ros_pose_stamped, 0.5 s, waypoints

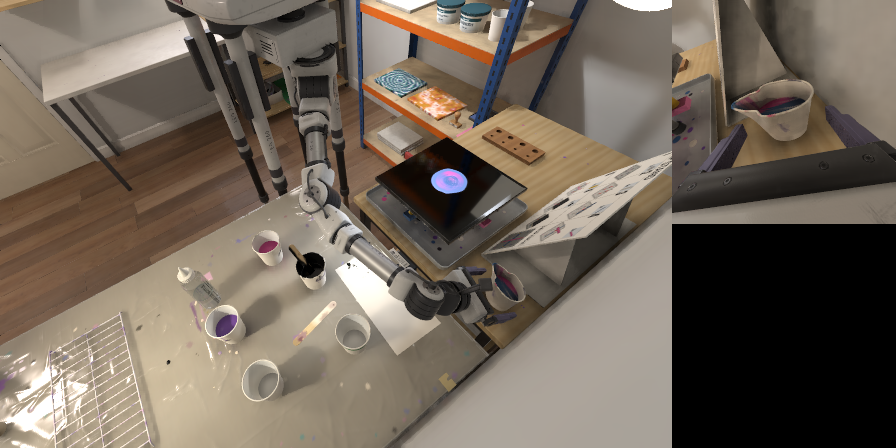R 941 -72 58, 39 79 -47, 90 -44 0, 110. Base. Camera 959 -516 774, -50 35 -79, 67 74 -9
pose: {position: {x: 0.9412, y: -0.0717, z: 0.0582}, orientation: {x: -0.728, y: -0.451, z: -0.437, w: 0.273}}
gripper: {position: 0.1100}
base: {forward: 0.0000, left: 0.0000, turn_left: 0.000}

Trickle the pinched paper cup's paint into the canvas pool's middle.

pose: {position: {x: 0.9593, y: -0.0346, z: 0.0357}, orientation: {x: -0.728, y: -0.451, z: -0.437, w: 0.273}}
base: {forward: -0.0002, left: -0.0002, turn_left: 0.000}
